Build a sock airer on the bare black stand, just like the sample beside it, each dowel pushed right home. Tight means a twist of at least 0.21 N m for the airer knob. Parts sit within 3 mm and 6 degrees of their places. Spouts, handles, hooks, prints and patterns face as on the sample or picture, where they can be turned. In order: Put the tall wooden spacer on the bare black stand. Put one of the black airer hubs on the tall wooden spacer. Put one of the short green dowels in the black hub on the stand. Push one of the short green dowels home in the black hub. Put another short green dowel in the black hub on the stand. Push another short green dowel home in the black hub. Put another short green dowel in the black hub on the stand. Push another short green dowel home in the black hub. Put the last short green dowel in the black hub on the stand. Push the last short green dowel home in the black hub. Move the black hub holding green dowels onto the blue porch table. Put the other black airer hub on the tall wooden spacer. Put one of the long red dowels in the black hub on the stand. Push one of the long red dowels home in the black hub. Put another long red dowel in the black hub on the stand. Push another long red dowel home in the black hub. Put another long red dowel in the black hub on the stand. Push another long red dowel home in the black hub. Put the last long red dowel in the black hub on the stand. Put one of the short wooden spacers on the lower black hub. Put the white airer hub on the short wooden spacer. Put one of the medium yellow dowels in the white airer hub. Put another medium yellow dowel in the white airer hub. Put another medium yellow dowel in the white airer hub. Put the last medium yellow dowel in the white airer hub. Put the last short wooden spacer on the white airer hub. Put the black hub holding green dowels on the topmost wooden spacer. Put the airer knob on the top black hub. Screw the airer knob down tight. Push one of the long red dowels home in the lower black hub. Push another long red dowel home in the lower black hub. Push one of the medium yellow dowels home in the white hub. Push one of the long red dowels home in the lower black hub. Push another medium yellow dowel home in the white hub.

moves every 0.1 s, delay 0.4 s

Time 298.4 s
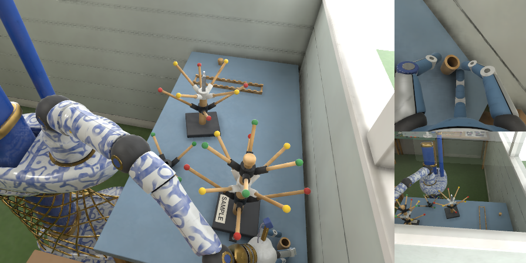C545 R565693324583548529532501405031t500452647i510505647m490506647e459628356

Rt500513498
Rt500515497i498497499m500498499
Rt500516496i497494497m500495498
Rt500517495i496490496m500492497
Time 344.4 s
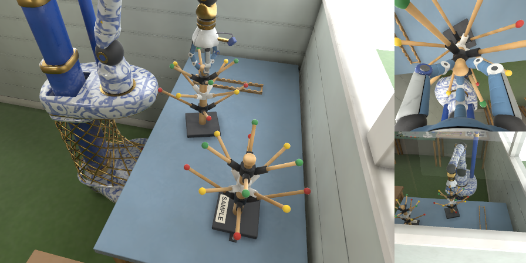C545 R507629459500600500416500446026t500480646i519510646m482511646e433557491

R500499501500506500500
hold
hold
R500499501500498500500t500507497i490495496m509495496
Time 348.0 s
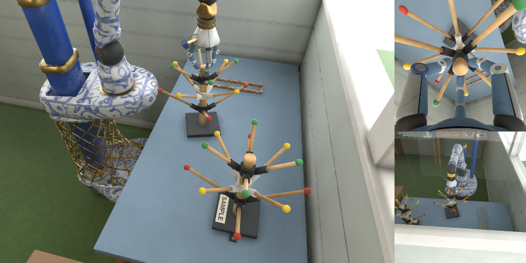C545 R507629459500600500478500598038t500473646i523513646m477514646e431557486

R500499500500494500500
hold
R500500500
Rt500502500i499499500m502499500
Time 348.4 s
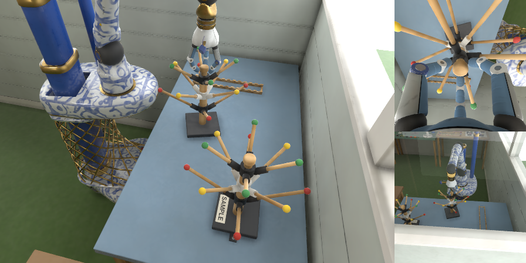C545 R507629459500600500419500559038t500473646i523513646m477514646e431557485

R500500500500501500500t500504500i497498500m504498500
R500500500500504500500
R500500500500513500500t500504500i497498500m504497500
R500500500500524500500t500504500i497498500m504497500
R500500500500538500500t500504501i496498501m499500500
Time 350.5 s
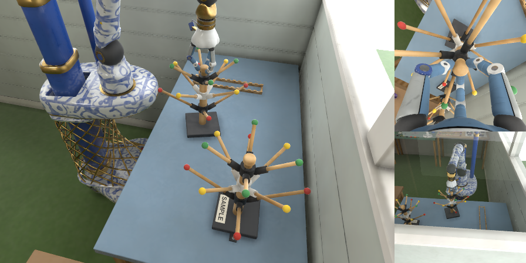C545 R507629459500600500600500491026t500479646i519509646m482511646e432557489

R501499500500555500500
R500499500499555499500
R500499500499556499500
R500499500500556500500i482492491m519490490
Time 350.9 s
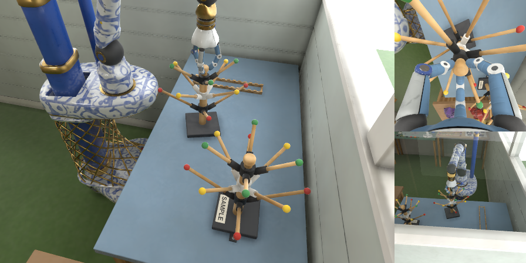C545 R507629459500600500568500427026t500480646i519510646m482511646e432557490

R500500500500555500500
R500500501499556500500
R500499501499556500500
R500499501500555500500
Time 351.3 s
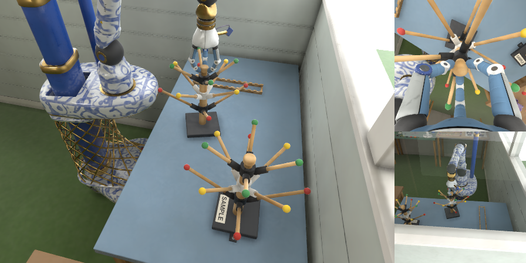C545 R507629459500600500483500402026t500480646i518511646m481510646e432557491

R500499501500554499500
R500499501499544500500
R500499501499532500500
R500499501500517500500
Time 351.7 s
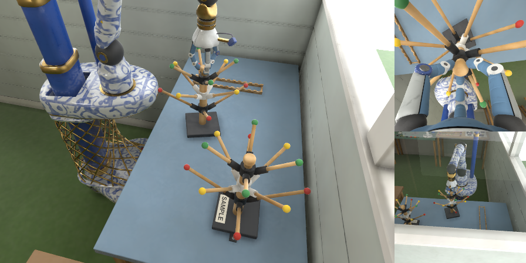C545 R507629459500600500416500446026t500480646i519510646m482511646e433557491

R500499501500506500500
hold
hold
R500499501500498500500t500510496i485494493m514492493
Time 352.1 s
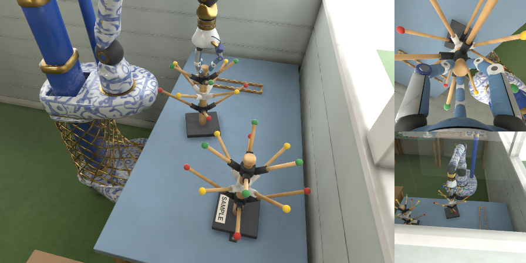C545 R507629459500600500400500508026t500480646i519510646m482511646e433557492

R500499501500496500500t500503499i495498498m505497498
R500499501500494500500t500499500i501500500m500501500e498500496
R500499501500491500500t500499500i501500500m499501500
R500499500500483500500t500498500i501500500m498501500
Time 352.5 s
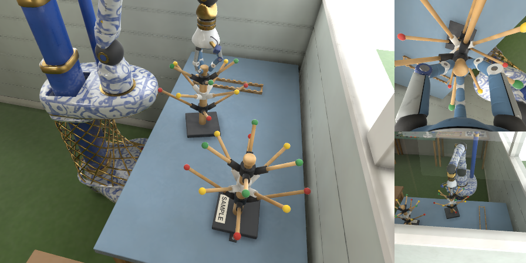C545 R507629459500600500401500514026t500480646i519510646m482511646e433557492

R500499501500472500500t500498500i501501500m498501500
R500500500500459500500t500498500i502501500m498501500
R500500499501447500500i501501499
R500500499501442500500m498501500
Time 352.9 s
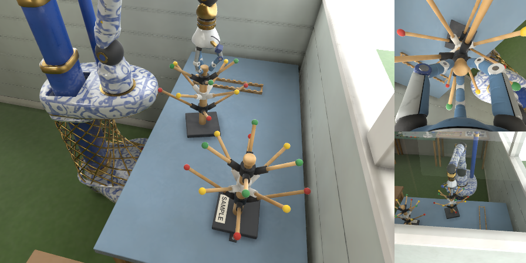C545 R507629459500600500400500506030t500478646i521511647m481511647e433557491

R499500500500441500500t500498500i501501500
R499500500500441500500
R500500500501441501500
R500500499501441501500t500499500
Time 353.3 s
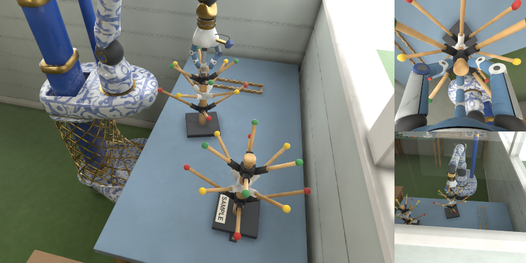C545 R507629460500600500413500450034t500476646i523512646m479512647e433557491

R500499499500440500500
R500499500500441500500
R500500500501441500500
R500500500501441500500
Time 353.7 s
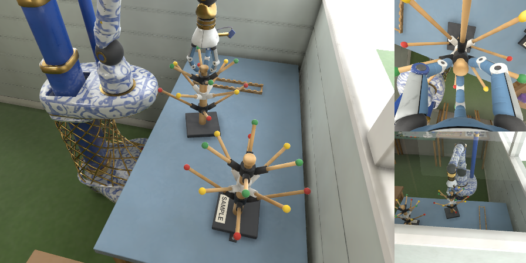C545 R507629460500600500482500402037t500474646i523513646m477513647e432557490

R500500499500441500500
R500500500500441500500
R500500500500441501500
R500500500500441501500
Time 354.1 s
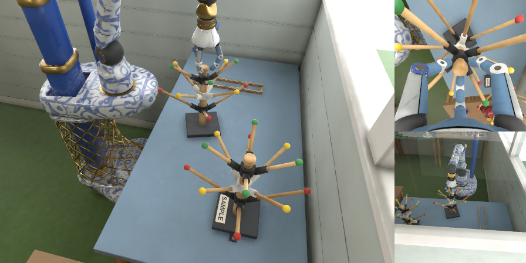C545 R507629459500600500566500425037t500473646i523513646m477513647e432557489

R500500499501441501500
R500500500501440500500
R500499500500441500500
R500499500500441500500
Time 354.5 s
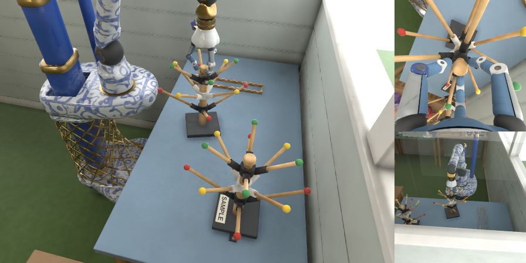C545 R507629459500600500600500502037t500473646i523513646m477513647e432557489

R500500500500441500500
R500500500500441500500
R500499500500441500500
R500500500501441501500
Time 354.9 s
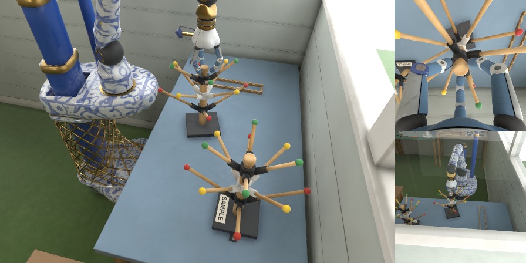C545 R507629459500600500562500579037t500473646i523513646m477513647e431557488

R500500500501443501500
R500500500500453500500
R500500500500466499500e497500496
R500500500500481500500
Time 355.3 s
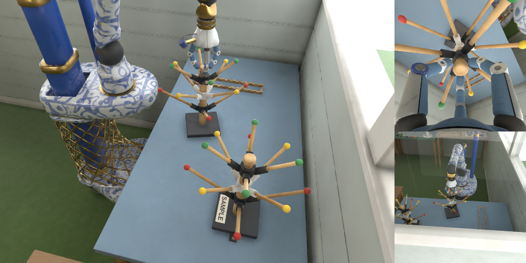C545 R507629459500600500479500598037t500473646i523513646m477513647e431557487

hold
hold
R500499500500502499500t500502500i498499500m502499500
R500499500500505499500t500504500i496498500m504497500
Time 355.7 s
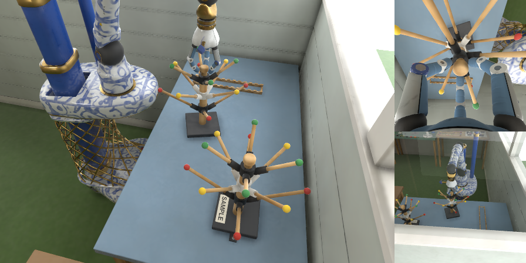C545 R507629459500600500421500561037t500473646i523513646m477513647e431558486

R499500500500513500500m504497500
R500501500500524500500t500504500i496498500m505497500
R500501500500538500500t500504500i496498500m501500500
R500500500500549500500t500504500i500501500
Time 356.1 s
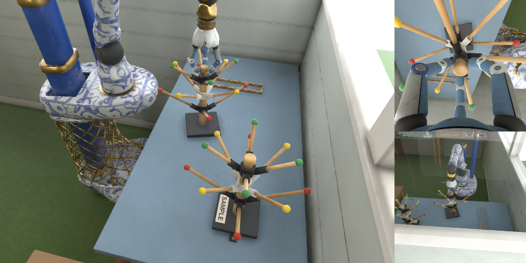C545 R507629459500600500418500558037t500474646i523513646m477513647e431558485

R500500500500554500500t500503499i495497498m506496498
R500500500500555500500t500508496i487493494m514491493
R500500500500556500500t500513493i480489489m520488489
R500500500499556500500t500514493i479490489m519488489
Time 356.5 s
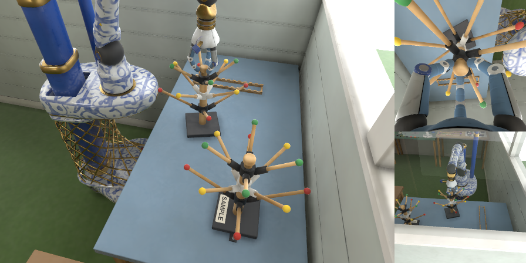C545 R507629459500600500443500582029t500478646i520511647m481511647e431557486

R500499500499556500500i480491490
R500499500500555500500
R500499500500555500500
R500499500500555500500i480492490
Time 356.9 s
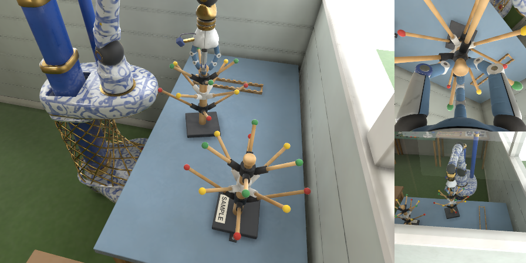C545 R507630459500600500521500598026t500479646i520510646m482511646e431557487

R500499500500556500500
R500499500499555500500
R500499500499556500500
R500499500500556500500
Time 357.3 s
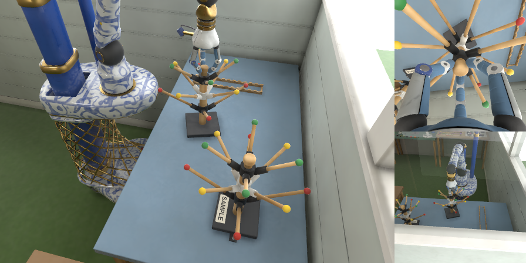C545 R507630459500600500586500551026t500479646i519510646m482510646e432557488

R500499500500555500500
R500499500499555500500
R500499500499555499500
R500499500499555499500
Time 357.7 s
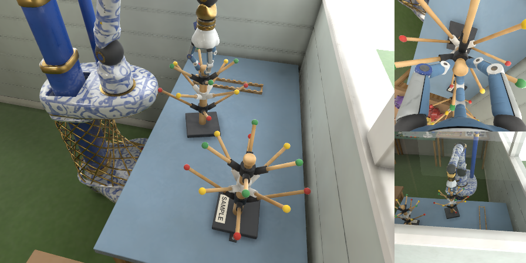C545 R507630459500600500596500471026t500479646i519510646m482510646e432557489

R500499500500555500500
R501499500500555500500
R501499500500555500500
R500499501499556500500
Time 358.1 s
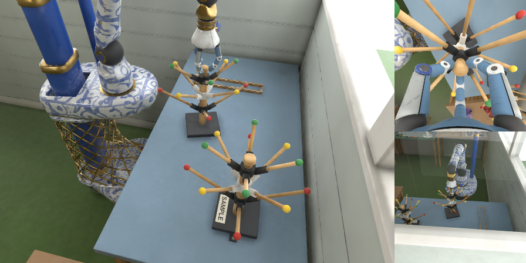C545 R507630459500600500543500410026t500479646i519510646m482510646e432557490

R500499501499556500500
R500499500499555499500
R501499500500555499500
R501499501500554500500
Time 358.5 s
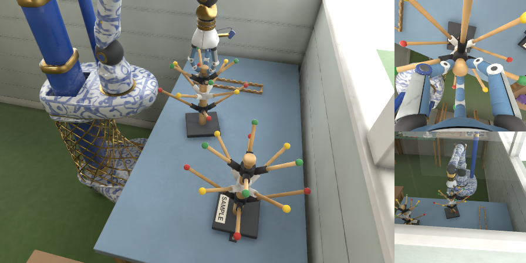C545 R507630459500600500464500407026t500479646i519510646m482510647e433557491

R501499501500544500500
R500499501499532500500
R500499501499517500500
R500499501500506500500
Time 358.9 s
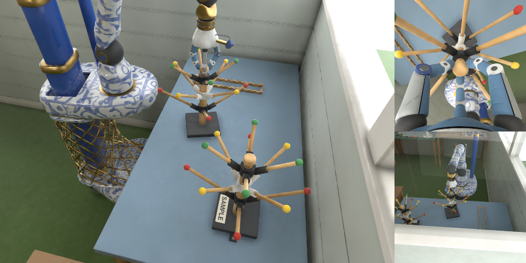C545 R507630459500600500407500463026t500480646i519510646m482511646e433557492

hold
Ri479492490m518488490
Rt500510496i484494493m514490493
R500499501500498500500t500503499i494498498m505497498
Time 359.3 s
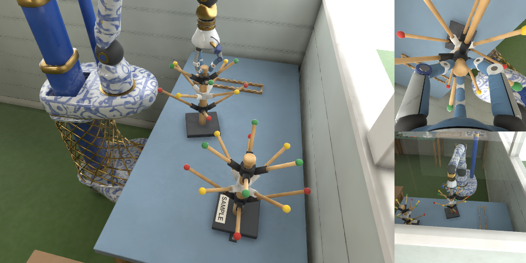C545 R507630459500600500401500512026t500480646i519510646m482511646e433557492

R500499501500497500500t500499500i501500500m500501500
R500499501500495500500t500499500i501500500m499501500
R500499500500491500500t500498500i501501500m499501500
R500499500500482500500i501501499m498501499
R500500500500473500500t500497499i502501499m497501499e499500495
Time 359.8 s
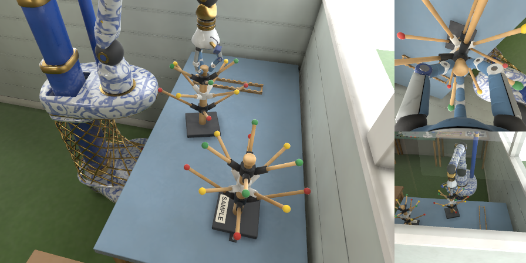C545 R507630459500600500401500513026t500479646i519510646m482511647e433557492

R500500499500460500500t500499500m498501500
R499500499501448500500
R500500500501442501500t500499500m498501500
R500500500500441500500t500498500i500501500m498501500
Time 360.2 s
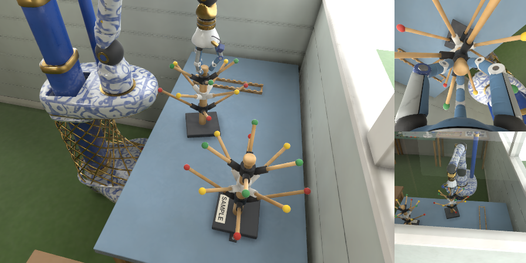C545 R507629460500600500400500497031t500477646i522512647m480512647e433557492

R500500500500441500500
R499499500500442500500
R500500499501441501500
R500500499501440501500
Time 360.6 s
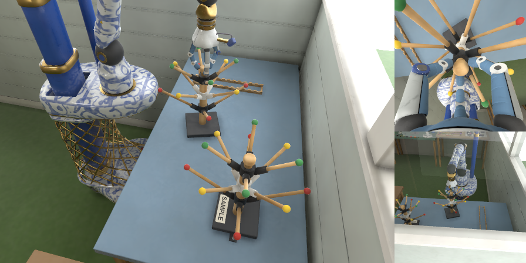C545 R507629460500600500427500432035t500475646i523513646m478513646e433557490

R500500500501440500500
R500499500500441500500
R500499500500441500500
R500500499501441500500
